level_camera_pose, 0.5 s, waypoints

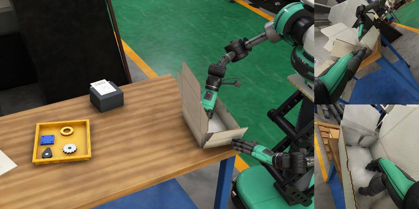R 245 1105 1456, 0 100 0, -43 0 -90, 65, tips 14 10 125, 20 88 126, 4 92 125, -13 96 122, -28 97 106. L 390 1133 1224, -41 88 26, 58 46 -67, 28, tips 56 -104 74, 26 -142 100, 4 -152 104, -18 -145 97, -40 -123 85. Base. Camera 1973, 1 57 82, 100 -2 0
R561776614500600500457500410065t500500500i500500500m500500500r500500500l500500500 L597783556459588526558546433028t500500500i500500500m500500500r500500500l500500500 B500500500

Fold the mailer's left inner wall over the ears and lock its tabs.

R561781615501600501457501410078t501492500i501505499m500503500 L591781557467589532541544420031i500497496m501495494l501500499
